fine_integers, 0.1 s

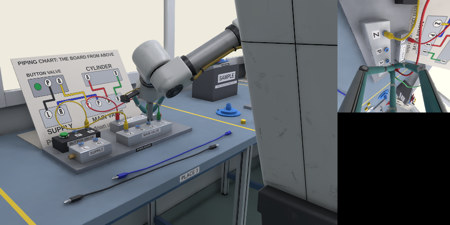R 695 -328 896, 61 -43 -67, 55 -39 74, 1, tips 0 -3 195, 8 2 197, -9 2 197. Base. Camera -70 268 1187, 71 -64 -29, -67 -75 1
69455,-32846,89587,20912,10835,4821,126,0,-313,19463,844,164,19731,-918,186,19710,0,0,0

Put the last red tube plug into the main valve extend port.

69449,-32780,88880,20900,10830,4841,1477,0,696,19107,-1506,-840,18621,1418,-817,18650,-3,-7,-1
